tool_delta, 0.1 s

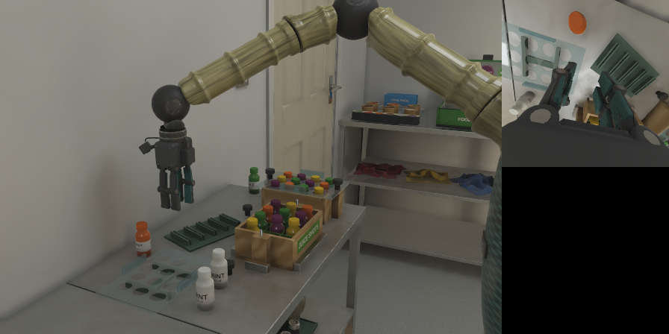R -183 427 1108, 1 100 0, 47 0 88, 41. Base. Camera 1399, 0 30 95, 100 1 0

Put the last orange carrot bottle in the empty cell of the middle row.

R546477502501501500500 B500500500
